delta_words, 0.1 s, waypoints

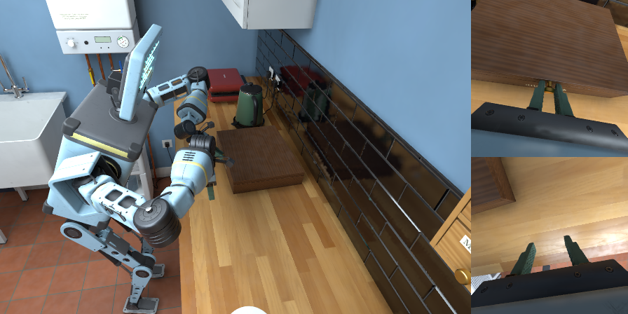R -69 770 780, 9 100 2, 20 0 -98, 57. L -42 816 1058, 71 70 12, 17 0 -99, 20. Base. Camera 885, 2 62 79, 100 -3 0

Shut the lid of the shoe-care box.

R right 1 down 1 tipaway 0 L left 2 down 6 near 1 tipleft 1 close 5 B499499500
